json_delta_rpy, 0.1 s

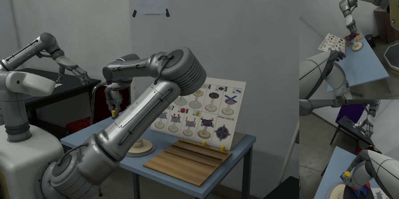R 472 74 190, 0 1 -100, 18 98 0, 7, tips 16 34 134, 17 65 136, 7 49 68, -12 46 60. L 509 448 235, 0 0 -100, -36 93 0, 104, tips 6 35 118, 25 -136 118, 7 -137 118, -12 -138 114. Base. Camera -252 -830 611, 68 66 -31, 68 -73 -5

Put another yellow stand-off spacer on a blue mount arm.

{"right": {"position": {"x": -0.1, "y": 0.3, "z": 6.4}, "grip": 0.13, "thumb": {"thumb_x": -1.0, "thumb_y": -4.1, "thumb_z": -0.2}, "index": {"index_x": -1.0, "index_y": 4.1, "index_z": 0.0}, "middle": {"middle_x": 0.0, "middle_y": 0.0, "middle_z": 1.1}}}
